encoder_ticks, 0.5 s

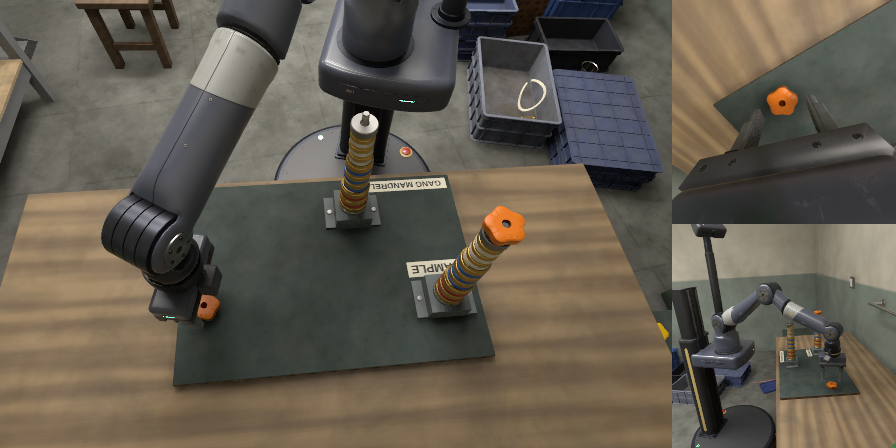R joints 17 68 44 0 69 -111, 662 -181 60, 0 -1 -100, -100 -8 0, 63. Torso joints 510. Base. Camera 820 31 674, -47 -5 -88, -18 98 4
2238,2816,2543,2043,2834,785,63,510,0,0,2048

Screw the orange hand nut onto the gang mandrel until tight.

2240,2849,2535,2043,2808,782,63,510,0,0,2048
